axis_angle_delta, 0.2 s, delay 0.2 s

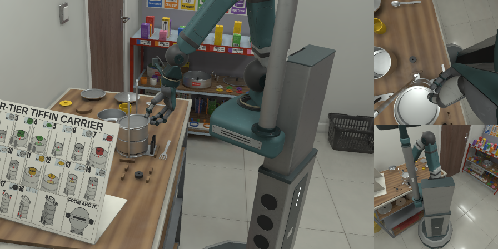R 328 269 1029, 39 64 -66, -27 -61 -75, 10, tips 16 36 123, 21 59 124, 4 62 125. Base. Camera -460 1215 1620, 50 -74 -45, -81 -58 6

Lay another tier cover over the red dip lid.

position: 0.0 0.0 0.0; rotation: 0.53 0.83 -0.15 0.1; gripper: 1.3; thumb: -0.1 -0.4 0.1; index: 0.0 0.4 0.1; middle: 0.0 -0.6 0.0
base: 0.0 0.0 0.0
